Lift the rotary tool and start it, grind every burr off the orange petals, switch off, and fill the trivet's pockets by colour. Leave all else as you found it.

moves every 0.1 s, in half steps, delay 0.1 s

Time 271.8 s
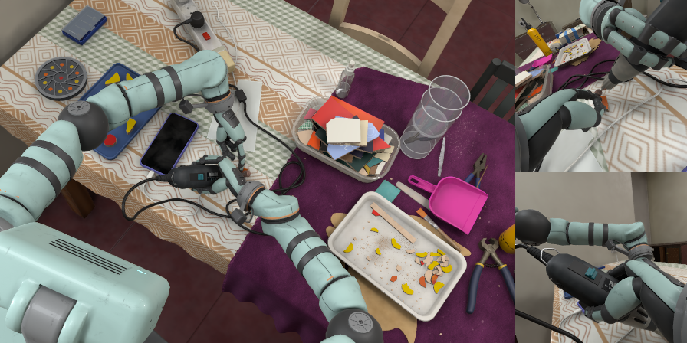C564 R492768372412547507491469595025t511516604i517557607m502549605e560732285 L505786395474592472413490548000t528434579i524408602m505467553e441730378

hold
R500496500500498500500 Li494512503
hold
hold
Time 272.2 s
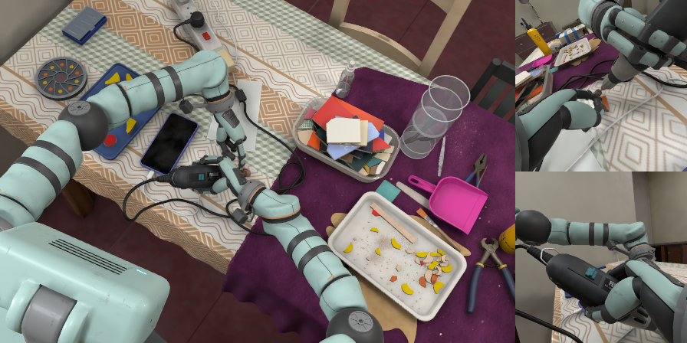C564 R492768372412547506490469595025t511516604i517557607m502549605e559732285 L505786395474592472413490548000t528434579i524408602m505467553e441730378

hold
R500498500500502500500
R499498498
R499498498500502500500
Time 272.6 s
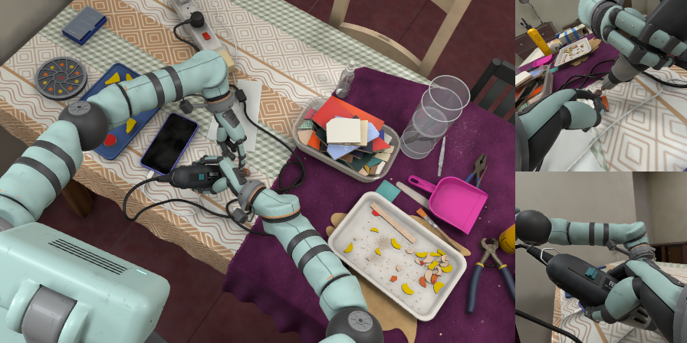C564 R492768373412547506490469595025t511516604i517557607m502549605e559732285 L505786395474592472413490548000t528434579i524408602m505467553e441730378

R497496500500502500500
R497498500500502500500
R497498500500504500500
hold
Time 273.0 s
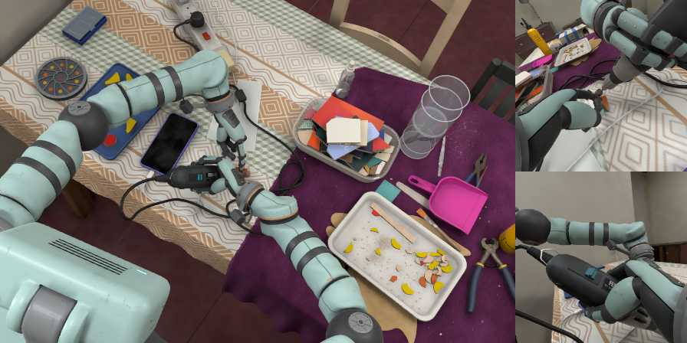C564 R491768373412547508492469595025t511516604i517557607m502549605e559733285 L505786395474592472413490548000t528434579i524408602m505467553e441730378

R500498500500502500500
hold
hold
Li494511503
